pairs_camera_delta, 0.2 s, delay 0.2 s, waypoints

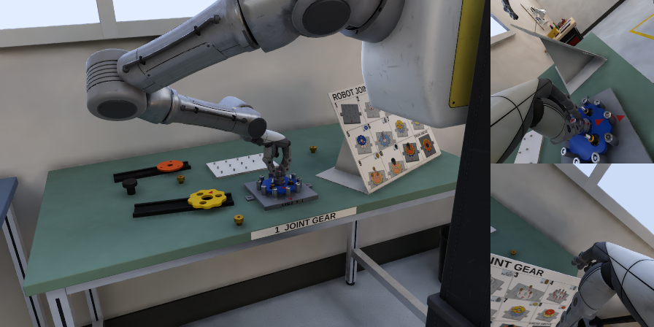R 509 -347 1230, 5 93 37, -35 -33 88, 104, tips 9 -10 133, 25 112 135, 7 113 135, -11 113 131. L 91 23 1136, 9 86 50, -82 35 -45, 4, tips 17 -42 134, 27 -62 135, 7 -62 135, -11 -46 60. Base. Camera 514, -5 -93 -37

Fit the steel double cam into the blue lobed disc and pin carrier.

R: position x=-1 y=+0 z=+0 rotation rx=+0.0 ry=+0.0 rz=+0.0 thumb thumb_x=+0 thumb_y=+0 thumb_z=+0 index index_x=+0 index_y=+0 index_z=+0 ring ring_x=+0 ring_y=+0 ring_z=+0 | L: position x=+0 y=+7 z=+2 rotation rx=+0.1 ry=+0.0 rz=+0.0 grip=-4 thumb thumb_x=-2 thumb_y=-18 thumb_z=-7 index index_x=-4 index_y=+14 index_z=-6 middle middle_x=-1 middle_y=+8 middle_z=-5 ring ring_x=+0 ring_y=+1 ring_z=+0 | base forward=+0 left=+0 turn_left=+0.0
